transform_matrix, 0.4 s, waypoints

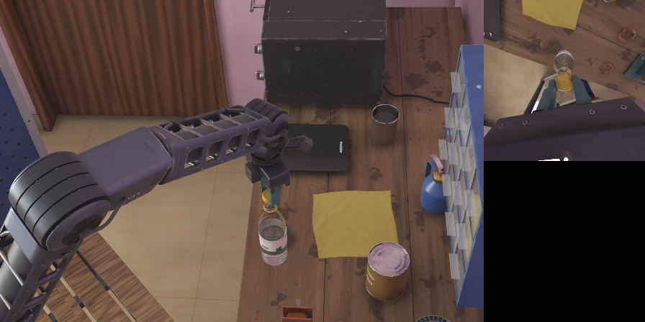R 225 573 249, 0 0 -100, 98 -19 0, 31. Camera 1025 -17 1513, -55 36 -76, 63 77 -8
matrix: 0.192 0.981 -0.003 0.225 0.981 -0.192 0.000 0.573 0.000 -0.003 -1.000 0.249; gripper: 0.031

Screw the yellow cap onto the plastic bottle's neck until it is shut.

matrix: 0.193 0.981 -0.003 0.225 0.981 -0.193 0.001 0.574 0.000 -0.003 -1.000 0.234; gripper: 0.000
